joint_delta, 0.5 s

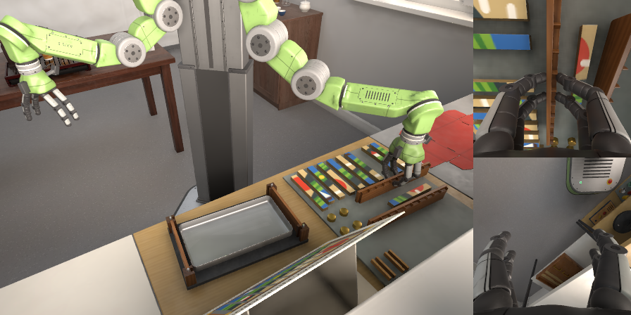R joints 35 -41 89 69 108 162 -17, 349 -385 235, 0 0 -100, 0 100 0, 126, tips 18 -74 147, 18 74 147, -18 74 147, -18 -74 147. L joints 80 16 27 49 144 112 -74, 166 683 48, 0 0 -100, 74 67 0, 10, tips 18 12 146, 18 -14 146, -18 -14 146, -18 12 146. Torso joints 743. Base. Camera 1009 426 721, -75 -24 -61, -28 96 -3

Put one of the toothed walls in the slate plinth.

R501502499499501500500500 L483417611564422639439490t500485493i500522489m500522489r500478489 B500500500
